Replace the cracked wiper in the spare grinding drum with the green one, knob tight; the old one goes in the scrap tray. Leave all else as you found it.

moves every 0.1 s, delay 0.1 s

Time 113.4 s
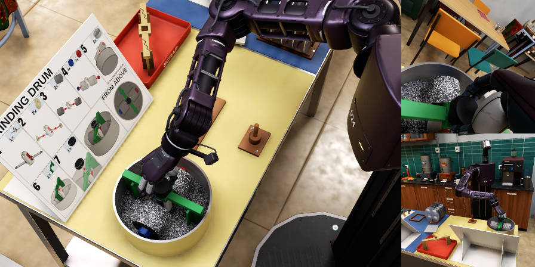C557 R475768386500600500414500449039t513514604i521565605m505566605r492535547l482535543e515712463

R501499500501528500500e495507484
R501499500501524500500e491497484
R501499499501520500500e490491486
R501499499500518500500e490489486
R501499499500517500500t502531491i497484496m499484495e488483485
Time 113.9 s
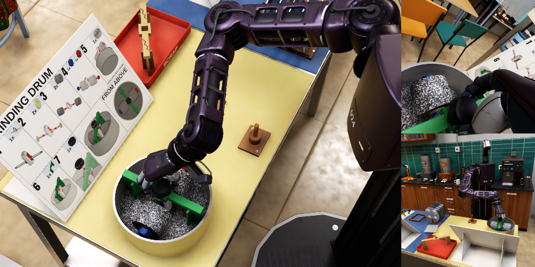C557 R475768386500600500401500489039t513513604i521565605m506566605r491536547l482535543e513714456

R502500499500517500500e484471482
R502499499500517500500t502529492i497485497e483464478
R502499500500518500500e485465476
R502499500501519499500e487466472
R502499500501520499500e489468469
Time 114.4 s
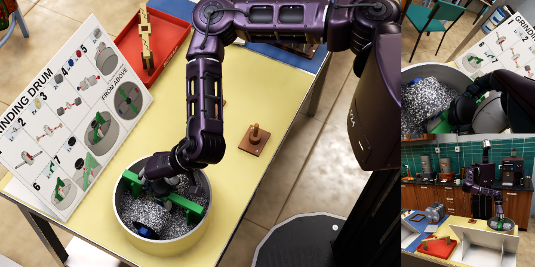C557 R475768386500600499402500518039t513513604i520565605m506566605r491536547l482535543e506701447

R501499500501522500500e492472469
R501499500500524500500e494474466
R502499500500527500500e496478464
R502499500500528500500
R502499500500520500500e500490477
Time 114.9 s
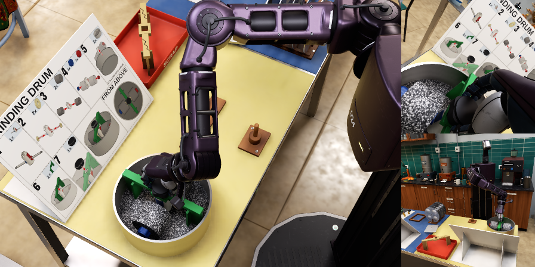C557 R475768386500600500417500556039t513513604i520565605m506566605r491536547l482535543e502687431

R502499500
hold
hold
R502498500t502523495i499488498m499488497e500497497
Rt501508499i500496499m500496499e500495496
Rt500499500i500501500m500501500
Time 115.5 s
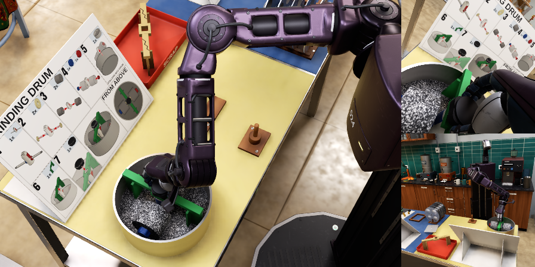C557 R475768386500600500425500566040t513513604i521565605m506566605r491536547l482535543e502684425

R502498500500497500500t500497500i499503500m500503500
R502498499500483500500t500496500i499505500m500505500
R501499499500467500500t500488500i499512500m500512500r500499503l500500502
R501500500500457500500t500491500i499509500m500507500l500499503
R501500500500454500500t500496500i500504500r500499505l501498505e503496536
